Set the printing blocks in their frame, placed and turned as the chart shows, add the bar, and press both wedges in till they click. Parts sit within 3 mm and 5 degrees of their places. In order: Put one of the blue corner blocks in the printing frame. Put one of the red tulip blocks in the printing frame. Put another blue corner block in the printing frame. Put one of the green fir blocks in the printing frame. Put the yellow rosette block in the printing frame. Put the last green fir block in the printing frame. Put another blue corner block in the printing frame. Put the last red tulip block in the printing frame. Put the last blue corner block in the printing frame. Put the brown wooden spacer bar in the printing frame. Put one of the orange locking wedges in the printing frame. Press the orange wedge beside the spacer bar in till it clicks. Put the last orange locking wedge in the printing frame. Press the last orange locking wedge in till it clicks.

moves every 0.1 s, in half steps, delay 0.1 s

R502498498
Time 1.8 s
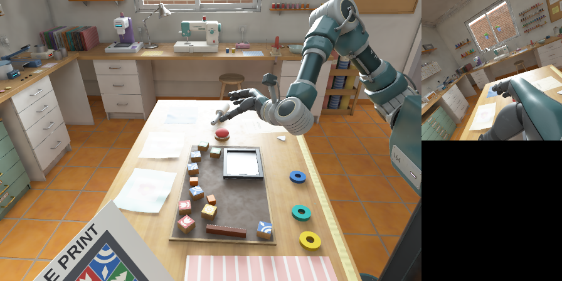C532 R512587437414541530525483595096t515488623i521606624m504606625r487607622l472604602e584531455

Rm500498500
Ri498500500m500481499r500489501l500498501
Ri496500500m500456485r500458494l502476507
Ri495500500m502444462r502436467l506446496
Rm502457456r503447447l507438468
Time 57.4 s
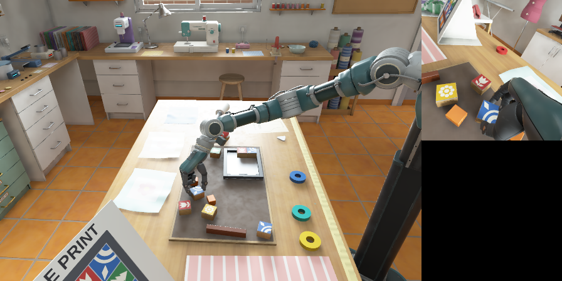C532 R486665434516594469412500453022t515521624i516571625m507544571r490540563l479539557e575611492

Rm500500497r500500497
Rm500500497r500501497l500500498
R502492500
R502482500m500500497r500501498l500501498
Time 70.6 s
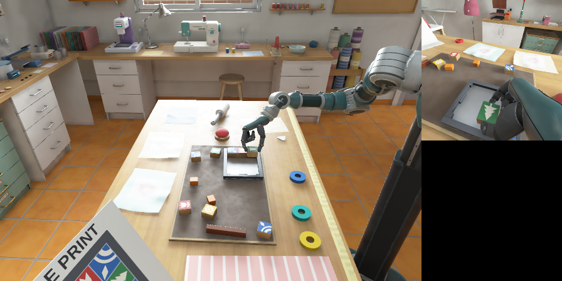C532 R539654481497584446400500505022t515521624i515571625m507545563r490542556l478541551e647619514

R500530496
R502532498
R502528500
R506520501
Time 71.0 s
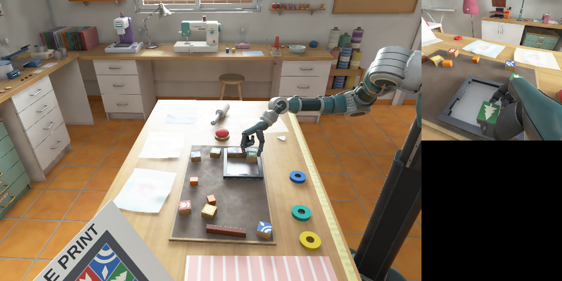C532 R539659481496584446400500506022t515521624i515571625m507545563r490542556l478541551e647621512

R508512503t502511498i501490498
R509504505t500504500i500497500
R506500503t500499500i500501500
R504500502t499498500i500501500
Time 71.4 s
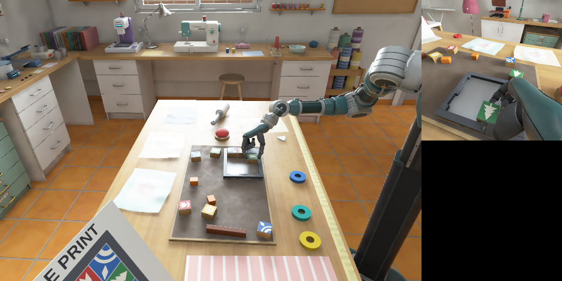C532 R540662482496584446400499506022t516521624i515571625m507545563r490542556l478541551e649621511

Rt499497500i500501500
Rt499497500i500501500
Rt499496500i500502500
Rt499495500
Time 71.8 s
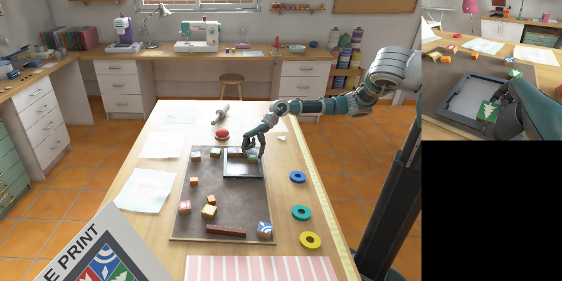C532 R541662483496584446400500506026t516519624i515575625m507545563r490542556l478541551e649621511

R502498496
R502490496
R497480492500502500500i500501500m500500502r500499501l500499501
R487468477500504500500t500501500
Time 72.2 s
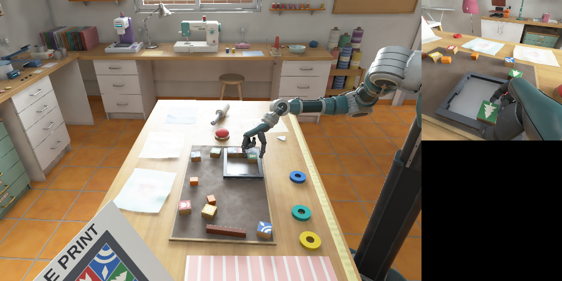C532 R541661482496584446400500507031t515515624i515576625m507545563r490542556l478541551e649621511

R475460456500506500500t500501500i500502500m500499504r500498503l500499503
R462458434500508500500t500500501m500499506r500499506l500499503
R453466417500512500500t500499500i500502500m500500506
R446476409500512500500t500499500m500500506l501498503
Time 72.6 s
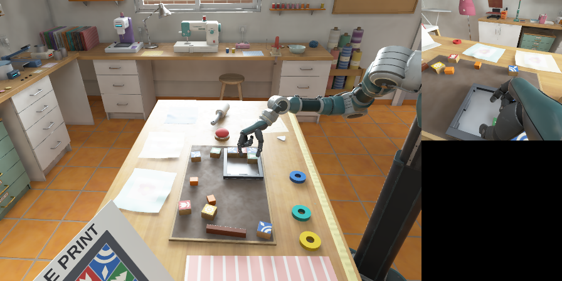C532 R535654473494584446401500512031t515515624i515578625m507544568r490540561l478540554e644622511

R446484407500512500500m500500504r500500502l501498503
R445492405500514500500m500500503r500500502l501499503
R445496405500514500500r500500502
R445498405500514500500r500500502
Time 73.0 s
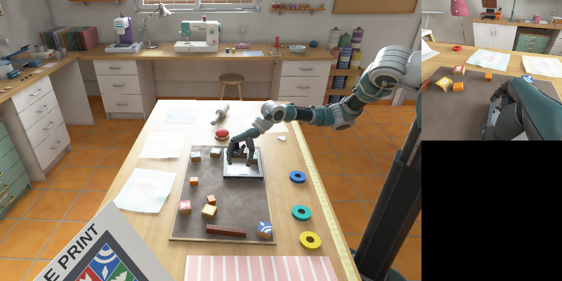C532 R524651456489584446402500520032t515515624i515579625m507544573r490540564l479538557e630631503

R446498407500514502500l500501501
R446502407500514502500r500500501
R446506407500512500500l500501501
R448512409500512500500
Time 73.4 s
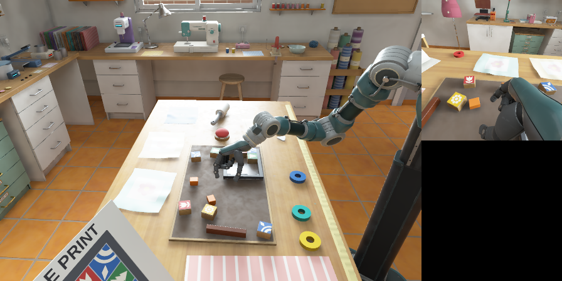C532 R510651434483584448405500531032t515515624i515579625m507544574r490540566l478539559e615638488

R451514417500512500500
R464514433500510500500
R477508456500508500500
R492504479
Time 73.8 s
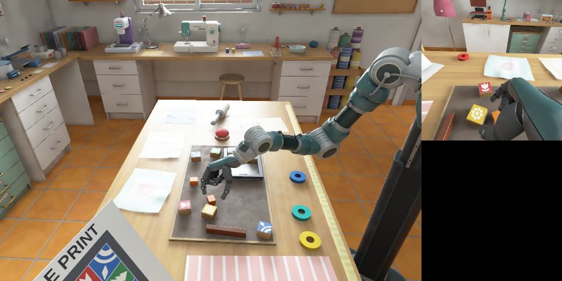C532 R501655418480584449407501538032t515515624i515579625m507544574r490540566l478539559e604641471

hold
R504498502500500502500
hold
R502500500
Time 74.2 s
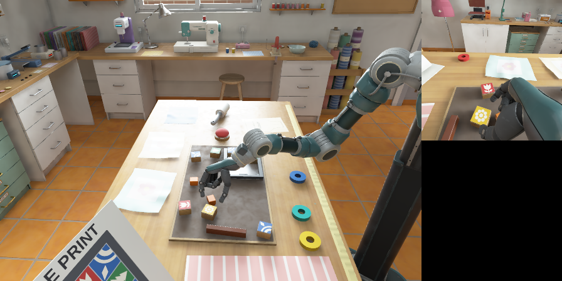C532 R500655416479584450408500539032t515515624i515579625m507544574r490540566l478539559e603642468

R499506494
R497512490
R496522484
R494530483
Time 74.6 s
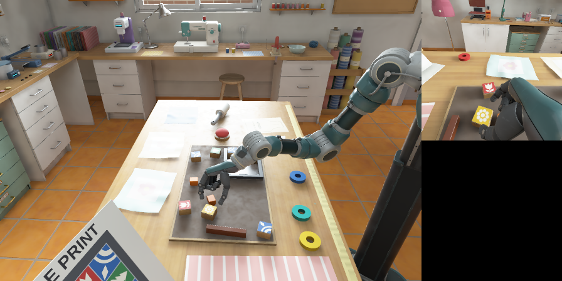C532 R499657415479584450408500539032t515515624i515579625m507544574r490540566l478539559e603642467

R496530484
R497526490t500503500i500497500
R502520496t500505500i500495500
R502512500i500495500
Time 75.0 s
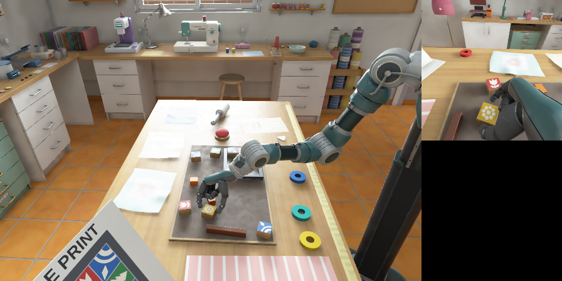C532 R498663412479584450408500539030t515516624i515577625m507544574r490540566l478539559e603643464

Rt500504500i500495500
Rt500504500i500495500
Ri500495500
Rt500501500i500498500
Rt501506499i501494499m500500499r500500499
Rt501511498i501488497m500500497r500500497l501500497
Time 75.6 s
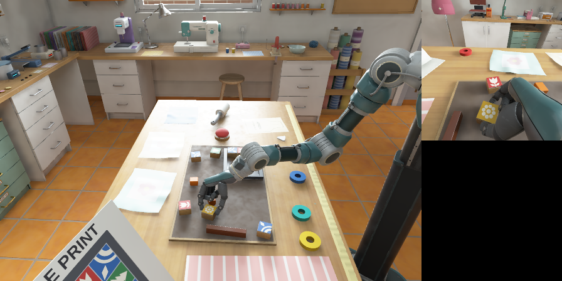C532 R498664412479584450408500539023t515520624i515572626m507544574r490540566l478539559e603643464

Rt501514497i502485496
R504498502m500500497r500500497
Rt501515497i502486497m500500497r500500497l501501498
Rm500500497l501501498
Rm500500497r500500497l500500498
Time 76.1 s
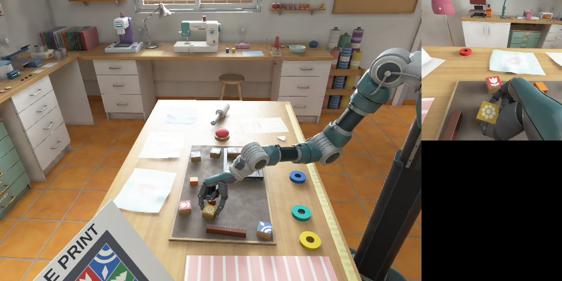C532 R498664412479584450408500539022t515521624i516570625m507544570r490540562l479539556e604643464

Rm500500497r500500497l500500498
R502492502
R502482502m500500497r500501497l500501498
R504466504500502502500
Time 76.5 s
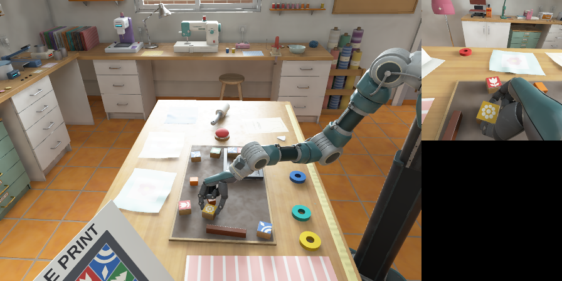C532 R498664412479584450408500539022t515521624i516571625m507544566r490540559l479540553e604643464

R507454509500506502500e491496507
R517452522500514500500m500501498r500501499l500501499
R527458543500524500500
R537468558500532500500
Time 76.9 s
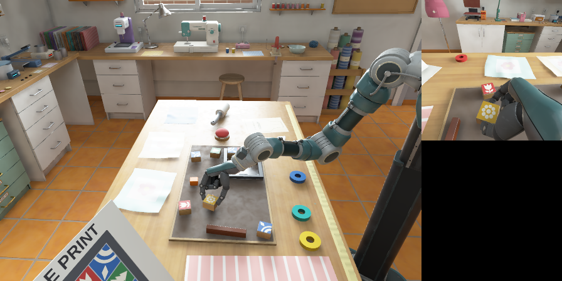C532 R499655416475584451411500546022t515521624i516571625m507545563r490541557l478541552e603643465

R539476566500536500500r500501499
R542484570500538500500
R542490570500540500500
R542496572502540498500e533506508
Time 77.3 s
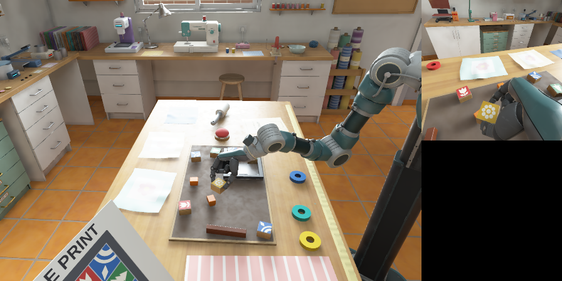C532 R507650430463583460426499567022t515521624i516571625m507545563r490542556l478542551e612645464

R540498570502540498500e525500529
R540500572500540500500e522496536
R540500570500540500500e520496536
R540500570500540500500e516494534
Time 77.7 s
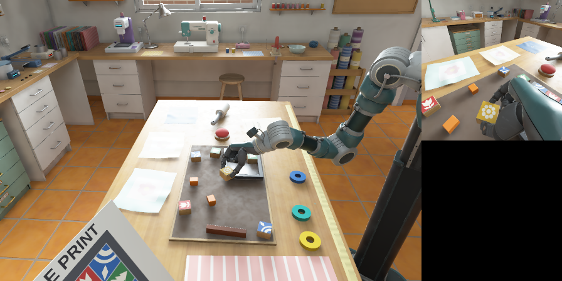C532 R514650444454584470445500584022t515521624i516571625m507545563r490542556l478542551e619646468

R538500568502540500500e512492535
R540502568502540500500e516496520
R540506568500540500500e519500510
R540510568500540500500e514496521
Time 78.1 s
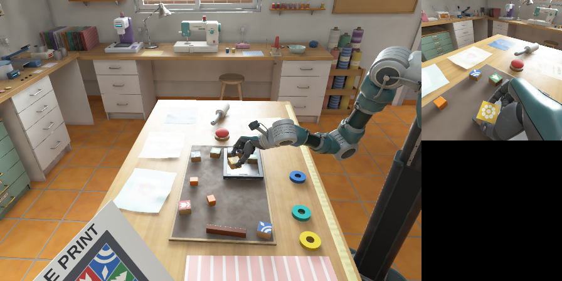C532 R522650461447584487475499597022t515521624i516571625m507545563r490542556l478542551e623645474

R538510566500538498500e510494521
R530508557500534498500e509498507
R523508542500526500500
R515506525502514500500
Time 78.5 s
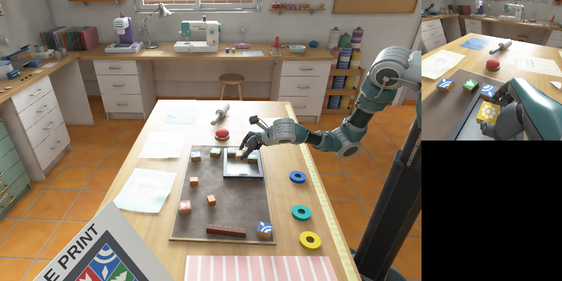C532 R529652473446584499499500600022t515521624i516571625m507545563r490542556l478542551e626644477

R507502509502506500500
hold
hold
hold
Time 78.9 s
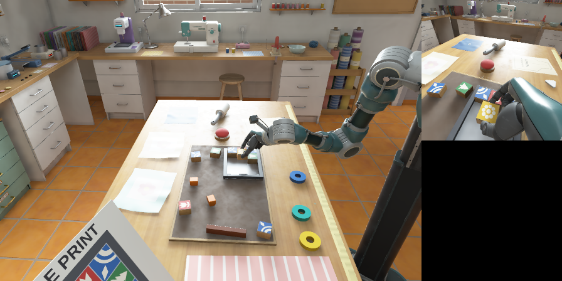C532 R530653477446584504505499600022t515521624i516571625m507545563r490542556l478542551e627645476

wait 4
R500506498
R500516496500502500500
R500528496
R502534496
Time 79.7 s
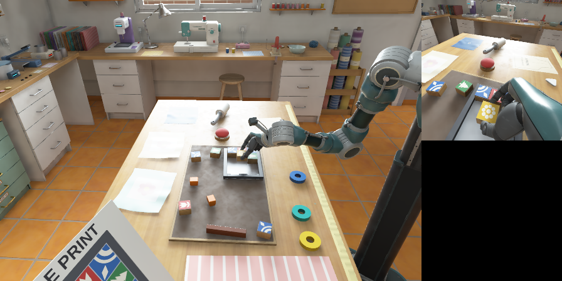C532 R530656476446584504506499600022t515521624i516571625m507545563r490542556l478542551e627645476

R506532497
R508526499t502511498i501489498e513498505
R510516499t500504499i500496499e509498507
R508504499t500499500i500501500
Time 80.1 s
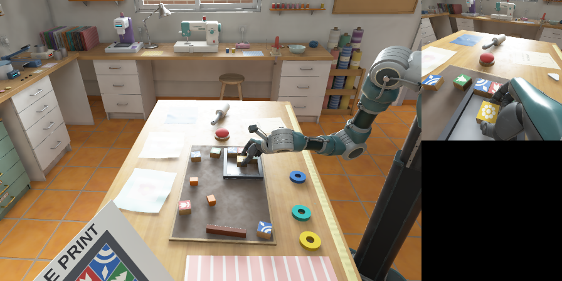C532 R531662476446584504506499600022t515521624i515571625m507545563r490542556l478542551e630645475

R506498499i500501500
Rt500498500i501502500
Rt500498500i500502500
Rt500496500i500504500
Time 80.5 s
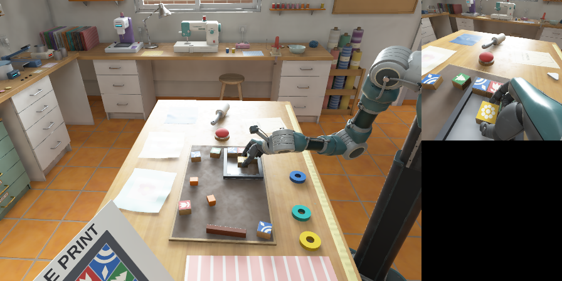C532 R531662476446584504506499600026t515518624i516573625m507545563r490542556l478542551e631645475

R502498498506500499500t500497500m500500501r500500501
R500496496514500500500t500499500i500503500m500499505r500498503l500498504
R495494492524500499500m500499506r500498506l500499503
R495492492530500499500m500500506r500499504l501498506
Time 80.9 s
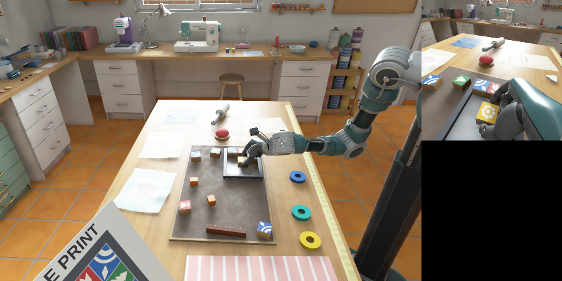C532 R531662476446583510506492600030t515516624i515577625m507544565r490541558l478540553e631645475

R495494494530500499500m499500506r500500503
R498494500524500499500m499499505r500500502l501499504
R502496514m500499504
R503498524504500500500r500500502l500500502
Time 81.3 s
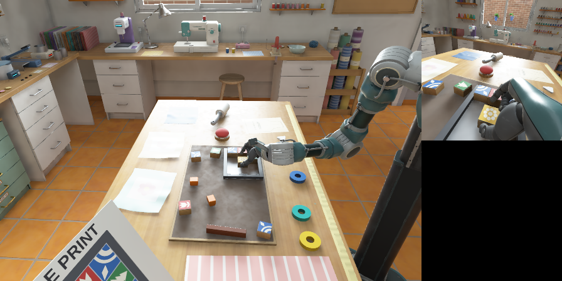C532 R530661476447581525506475597029t515516624i516577625m506544572r490540562l479539558e627645475

R503500528m500500501r500500502e502492522
R503498526
R504498518r500500502
R503498508
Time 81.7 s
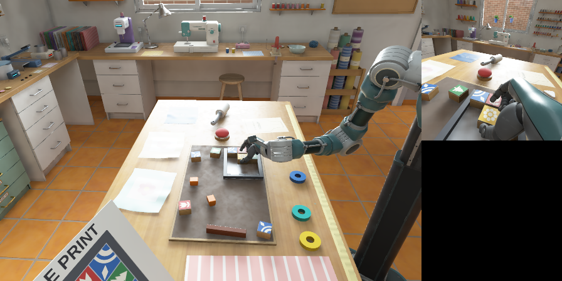C532 R530660482447581526506473596029t515516624i516577625m506543574r490540565l479539560e628644479

hold
hold
R502500500
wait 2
R502498496
R501496492
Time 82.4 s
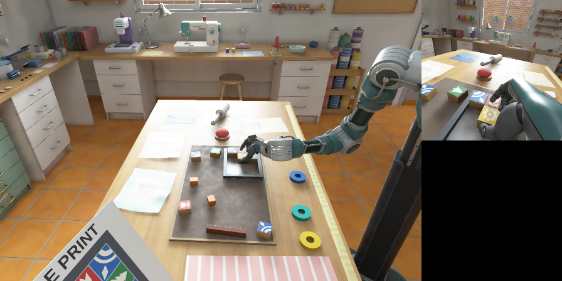C532 R530660482447581526506473596029t515516624i516577625m506543574r490540566l479539560e629643480

R499488490500496500500
R499482492500492498500
R496478500498482498500
R493480507498472496500t500499500i500501500
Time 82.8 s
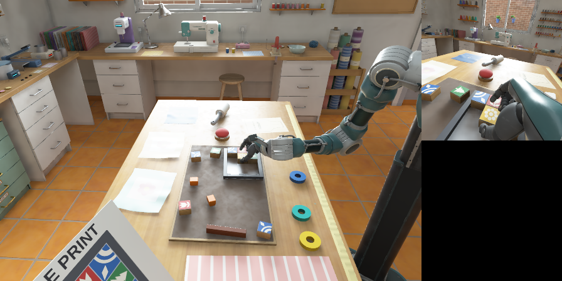C532 R530658481447581524503473596029t515516624i516577625m506543574r490540566l479539560e628643480

R491482509497464494500e517474559
R489486509497462494500e517470565
R487486511498460496500e517466565
R489488511497460494500e517462563
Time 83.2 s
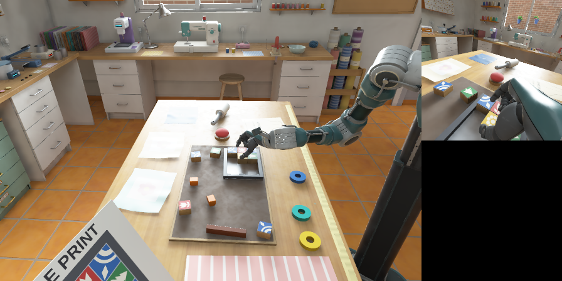C532 R528655482446583512483475595030t515516624i516578625m506543574r490540566l479539560e631639491

R489486509497460494500e513458563
R487486509499462494500t500499500i499501500e509454561
R485486510499462494500e505450562
R485490510499462494500e503446560
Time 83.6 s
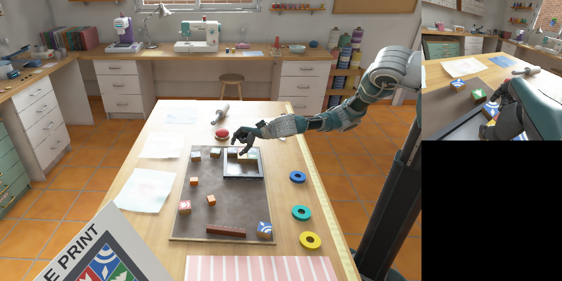C532 R525653484449586494452478585031t515515624i515578625m506543574r490540566l479539560e634630504

R487494509499462494500e500442558
R487494508502462496500e496438557
R487496508501462494500e493444547
R485498508501462494500e494460533
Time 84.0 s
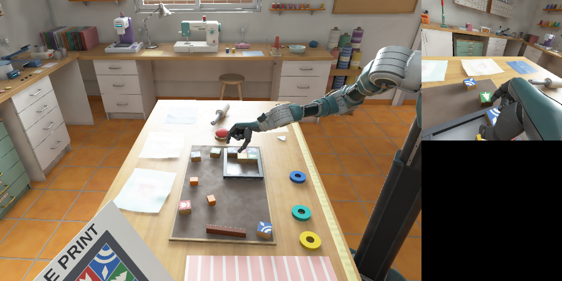C532 R522651485457588481430481569032t515515624i515579625m506543574r490540566l479539560e634618516

R485498508502462496500e494472521
R485498508504462496500e490472519
R485498506504460496500e482468520
R485498506504460496500e476464523
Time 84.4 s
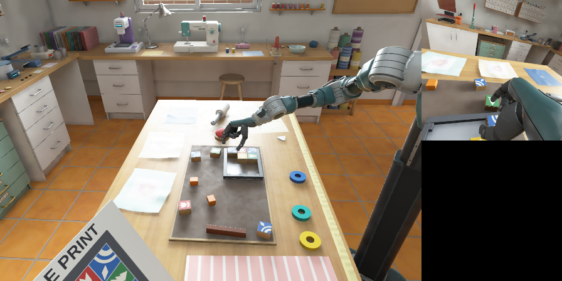C532 R519651487468590471413483546032t515515624i515579625m506543574r490540566l479539560e633611521

R485498506504462496500e470462521
R485498506504462496500e466462520
R485498506506462495500e463470514
R485498506506462495500e462484506
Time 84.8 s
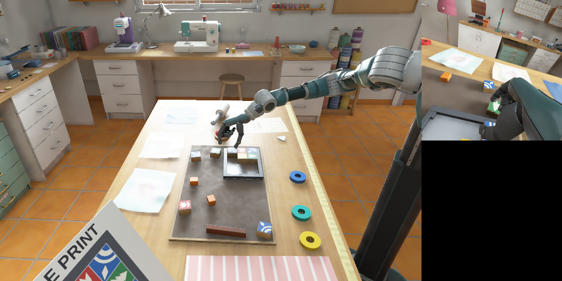C532 R516651488480592466403486519032t515515624i515579625m506543574r490540566l479539560e628603526

R484498504506462495500e461502494
R484498504506462497500e462520484
R484498502506460499500e459534474
R486498502506460497500e455536471
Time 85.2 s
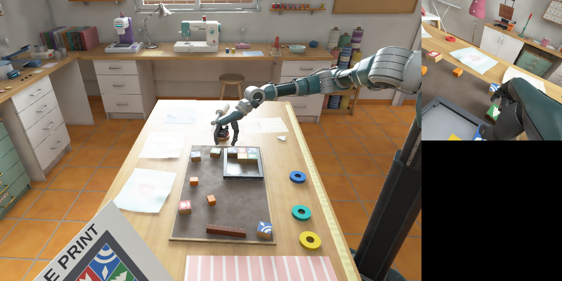C532 R512651490493594466401489491032t515515624i515579625m506543574r490540566l479539560e621603525

R484498502508460497500e447518478
R484498504508460499500
R484498504508460499500
R486498504506462499500
